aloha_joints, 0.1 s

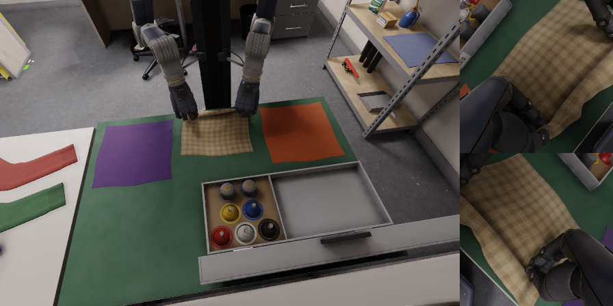R joints -40 -14 22 117 7 -81 6, 328 -123 27, -25 0 -97, 94 25 -24, 0, tips 19 52 120, 23 56 127, 8 50 126, -12 47 122, -28 49 109. L joints 30 -9 -51 111 -2 -81 0, 344 56 25, -24 1 -97, -91 34 23, 0, tips 16 -32 123, 20 -46 124, 3 -45 125, -12 -47 122, -27 -49 110. Torso joints 598. Base. Camera 904 -60 638, -53 7 -84, 14 99 -1
[0.531, -0.150, -0.884, 1.932, -0.038, -1.419, -0.005, 0.00, 0.016, -0.032, 0.123, 0.020, -0.046, 0.124, 0.003, -0.045, 0.125, -0.012, -0.047, 0.122, -0.027, -0.049, 0.110, -0.694, -0.245, 0.391, 2.044, 0.115, -1.407, 0.109, 0.00, 0.019, 0.052, 0.120, 0.023, 0.056, 0.127, 0.008, 0.050, 0.126, -0.012, 0.047, 0.122, -0.028, 0.049, 0.109, 0.598, 0.000, 0.000, 0.000]

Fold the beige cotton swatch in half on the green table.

[0.531, -0.149, -0.884, 1.932, -0.038, -1.419, -0.004, 0.01, 0.017, -0.040, 0.120, 0.021, -0.048, 0.124, 0.003, -0.052, 0.124, -0.013, -0.054, 0.122, -0.028, -0.054, 0.110, -0.694, -0.245, 0.392, 2.044, 0.115, -1.408, 0.109, 0.00, 0.017, 0.059, 0.116, 0.020, 0.044, 0.122, 0.005, 0.051, 0.124, -0.013, 0.056, 0.123, -0.029, 0.056, 0.110, 0.598, 0.000, 0.000, 0.000]
